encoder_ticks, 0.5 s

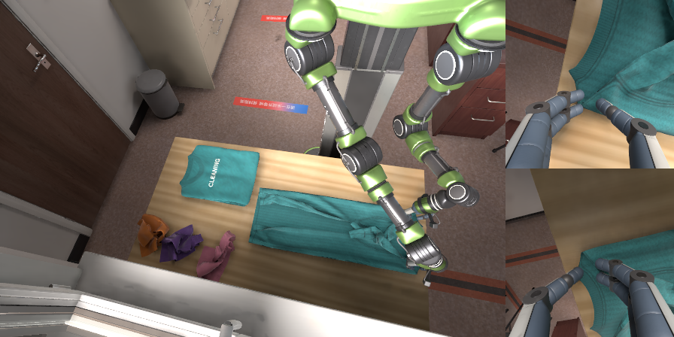R joints -42 52 27 33 -50 124, 569 283 822, 0 0 -100, -13 -99 0, 17, tips 0 -18 146, 12 16 146, -12 16 146. L joints 24 -12 119 42 -111 92, 368 275 822, 0 0 -100, 21 -98 0, 17, tips 0 17 146, 12 -17 147, -12 -16 147. Torso joints 615. Base. Camera 821 -161 2022, -41 -19 -89, -21 97 -11
1568,2634,2351,2419,1475,3464,17,0,-18,146,12,16,146,-12,16,146,2324,1913,3400,2526,789,3094,17,0,17,146,12,-17,147,-12,-16,147,615,0,0,2048

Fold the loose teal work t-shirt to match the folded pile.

1572,2645,2293,2446,1509,3420,17,0,-18,146,12,17,146,-12,17,147,2322,1907,3370,2518,817,3070,17,0,17,146,12,-16,147,-12,-17,147,615,0,0,2048
